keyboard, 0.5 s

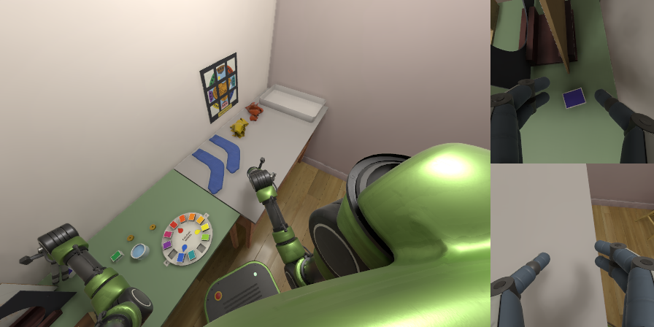R 113 729 499, 49 71 51, 83 -19 -52, 60, tips 0 -39 146, 12 38 147, -12 38 147. L -730 767 61, -30 79 -54, -73 17 66, 60, tips 0 39 146, 12 -38 147, -12 -38 147. Base. Camera 1610, 0 79 61, 100 0 0

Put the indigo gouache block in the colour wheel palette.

R> x1 L> d1 f2 w1
